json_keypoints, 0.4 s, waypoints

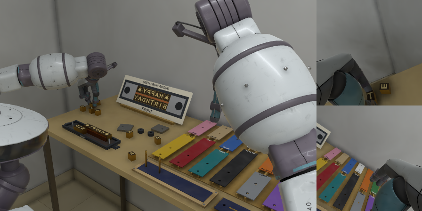R 651 -320 286, 0 0 -100, 100 0 0, 119, tips 21 -14 152, 30 130 154, 6 130 155. L 841 476 28, 17 3 -98, 6 -100 -2, 7, tips 21 -38 153, 23 -77 154, 9 -54 89. Base. Camera 25 -616 562, 71 59 -38, 64 -77 1
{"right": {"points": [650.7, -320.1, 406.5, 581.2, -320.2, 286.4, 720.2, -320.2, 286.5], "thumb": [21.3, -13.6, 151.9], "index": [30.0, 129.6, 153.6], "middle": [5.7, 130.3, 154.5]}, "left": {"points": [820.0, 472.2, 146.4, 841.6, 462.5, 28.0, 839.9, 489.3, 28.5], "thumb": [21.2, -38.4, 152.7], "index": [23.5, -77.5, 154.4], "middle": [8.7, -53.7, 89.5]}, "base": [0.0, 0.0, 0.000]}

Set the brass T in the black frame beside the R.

{"right": {"points": [650.5, -320.2, 406.5, 581.1, -320.3, 286.5, 720.1, -320.3, 286.6]}, "left": {"points": [817.4, 470.3, 186.5, 838.8, 463.6, 68.1, 837.9, 483.6, 68.6], "thumb": [22.2, -49.1, 150.1], "index": [24.4, -67.0, 151.5], "middle": [8.7, -54.0, 84.1]}, "base": [-0.1, 0.1, 0.000]}
